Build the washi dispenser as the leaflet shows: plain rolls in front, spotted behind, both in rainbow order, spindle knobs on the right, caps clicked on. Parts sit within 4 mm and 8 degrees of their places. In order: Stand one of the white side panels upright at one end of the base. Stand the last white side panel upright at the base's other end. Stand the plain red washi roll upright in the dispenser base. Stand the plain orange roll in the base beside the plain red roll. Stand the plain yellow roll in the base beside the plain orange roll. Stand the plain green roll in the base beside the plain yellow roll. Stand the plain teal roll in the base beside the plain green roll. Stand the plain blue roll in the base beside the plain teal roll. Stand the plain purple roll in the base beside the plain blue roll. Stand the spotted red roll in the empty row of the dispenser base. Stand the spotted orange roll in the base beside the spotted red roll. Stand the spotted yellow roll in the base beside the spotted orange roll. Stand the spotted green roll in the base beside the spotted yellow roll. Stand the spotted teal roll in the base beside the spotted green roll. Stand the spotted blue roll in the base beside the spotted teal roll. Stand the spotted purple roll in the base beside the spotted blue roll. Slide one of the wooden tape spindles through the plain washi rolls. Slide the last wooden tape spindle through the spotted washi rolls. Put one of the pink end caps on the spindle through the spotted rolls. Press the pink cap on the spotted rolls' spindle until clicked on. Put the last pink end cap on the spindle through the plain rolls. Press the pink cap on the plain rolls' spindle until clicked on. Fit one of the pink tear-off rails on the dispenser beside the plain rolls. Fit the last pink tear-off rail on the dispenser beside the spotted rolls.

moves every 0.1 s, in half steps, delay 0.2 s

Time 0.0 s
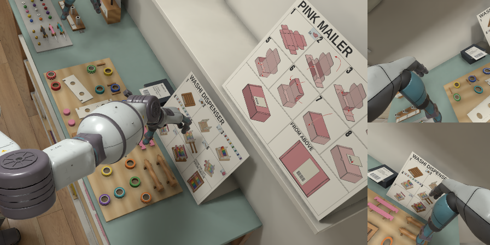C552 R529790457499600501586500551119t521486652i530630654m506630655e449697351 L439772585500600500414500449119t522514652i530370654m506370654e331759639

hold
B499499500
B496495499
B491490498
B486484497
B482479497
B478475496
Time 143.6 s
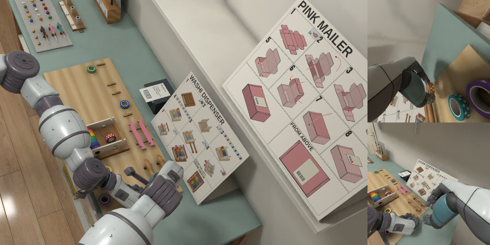C552 R523774400475595520563500578026t521535653i530581655m506581655e450725278 L518834420551569552428501569018t522468653i522414654m509446584e399774497

L475438557461458528500m500499497
L466448574457456526500e469494551
L456460586455456522500e455502564
L452468595453456519500m500499499e439512572
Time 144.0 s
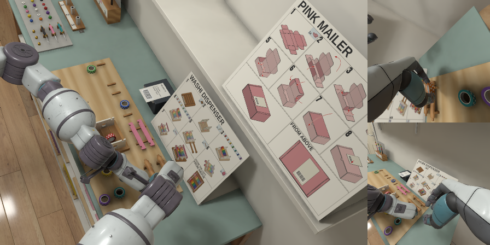C552 R523774400475595520563500578026t521535653i530581655m506581655e450725278 L512821429523588541412501547018t522468653i522414654m509446580e399768502

L446478601453456515500e425524576
L444484604453456510500e412530576
L442492605451456507500e401534573
L444498602449456503500e393540566
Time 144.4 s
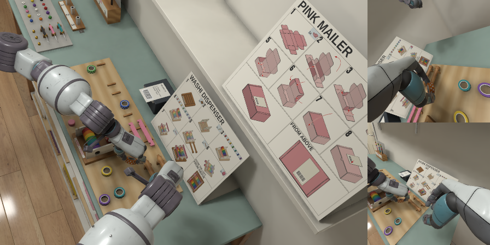C552 R523774400475595520563500578026t521535653i530581655m506581655e450725278 L501815448504599513401501517019t521468653i522414654m509445579e387771516

L445506595450456500500e388544558
L450516583451456495500e386548547
L456520573454456491500
L463528557455458488500
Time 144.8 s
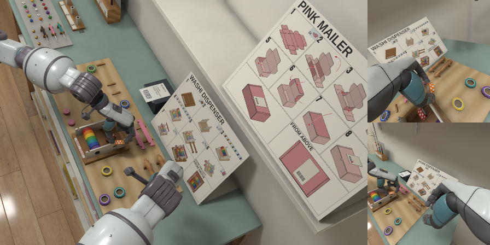C552 R522774400475595520563500578026t521535653i530581655m506581655e450725278 L490815467504597478401500485019t521468653i522414654m509445579e365779530

L472532541460462486500
L481534524470470487500
L491526509481482490500
L498516501490490494500
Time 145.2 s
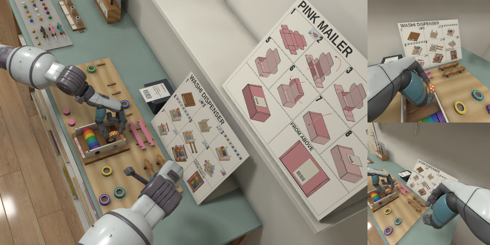C552 R522774400475595520563500578026t521535653i530581655m506581655e450725278 L483820477522586453409500458019t521468653i522414654m509445579e343790535

hold
L500504500
hold
hold
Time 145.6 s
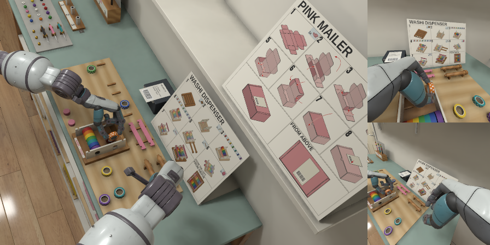C552 R523774400475595520563500578026t521535653i530581655m506581655e450725278 L483822477528582449412500452019t521468653i522414654m509445579e337795533

hold
L501518497504500503500
L501538497506500503500
L501546497506500503500
L499538498505500502500
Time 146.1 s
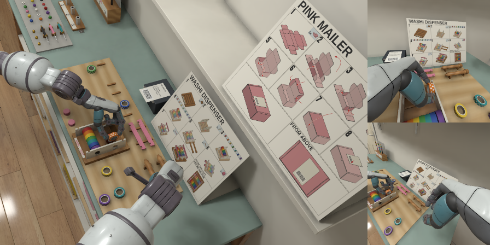C552 R522774400475595520563500578026t521535653i530581655m506581655e450725278 L483825477527583451412500452019t521468653i522414654m509445579e337795533

L498526501
L496516505
L493504513e493492508
L491500516
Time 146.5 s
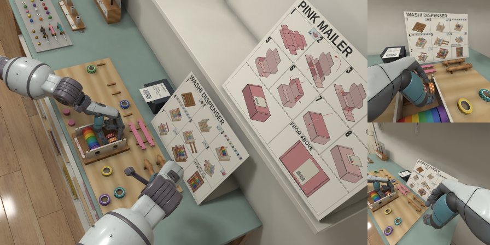C552 R523774400475595520563500578026t521535653i530581655m506581655e450725278 L483832477526584453412500452019t521468653i522414654m509445579e337798531

L490498519
L491502516498500501500
L493504516492500498500
L495506512484500493500
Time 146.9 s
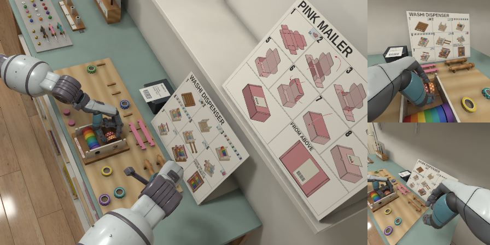C552 R522774400475595520563500578026t521535653i530581655m506581655e450725278 L481832480526584453412500452019t521468653i522414654m509445579e335797533

L497506506
L498502501495500496500
hold
hold
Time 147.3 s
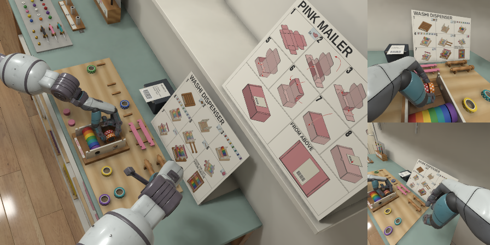C552 R522774400475595520563500578026t521535653i530581655m506581655e450725278 L480833482529580447412500452019t521468653i522414654m509445579e331797533

hold
hold
L500502500t500490498i501510498
Lt500497499i500503499
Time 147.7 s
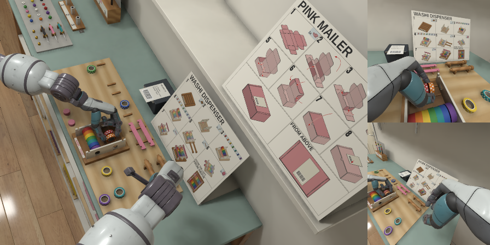C552 R523774400475595520563500578026t521535653i530581655m506581655e450725278 L480833482529580447412500452019t521468653i522414654m509445579e330797533

Lt500501500i500499500
hold
Lt500501500
Li500499500
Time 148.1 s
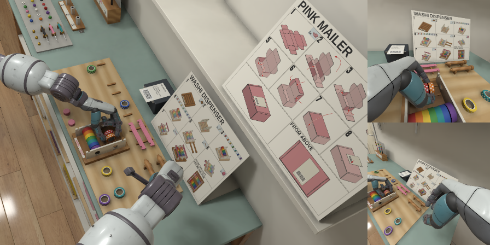C552 R522774400475595520563500578026t521535653i530581655m506581655e450725278 L480833482529580447412500452021t521470653i522413654m509445579e330797533

L500494500t500503500i499497500
L502482499t500504500i499496500
L502458499501500502500m500500501
L502440499504502503500t500503500i500499500m500501507e516472516
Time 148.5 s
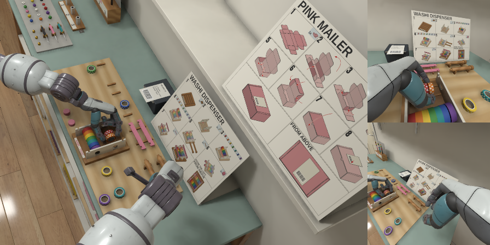C552 R522774400475595520563500578026t521535653i530581655m506581655e450725278 L480832482529580447412500452024t521472653i522411654m509445579e330797533

L502440495513506507500m500502509e529462520
L502450487525512511500m500501509
L503472473537516518500m500500507
L506486462546520520500
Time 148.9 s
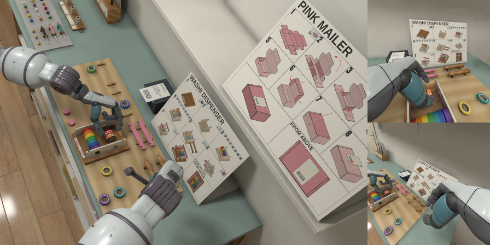C552 R522774400475595520563500578026t521535653i530581655m506581655e450725278 L480821481526584451411500454027t521475653i522409654m509446586e334792536

L507498446551524522500
L506502437555524520500m500500502
L506504428555524517500e601466467
L504508425553522514500e599468459
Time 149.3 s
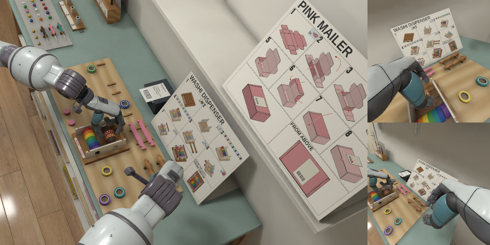C552 R523774400475595520563500578026t521535653i530581655m506581655e450725278 L480820474508597479405500468027t521475653i522409654m509446592e349785535

L503510423554522511500e596472451
L502514421556522510500
L501516424555522508500
L500520427556522506500
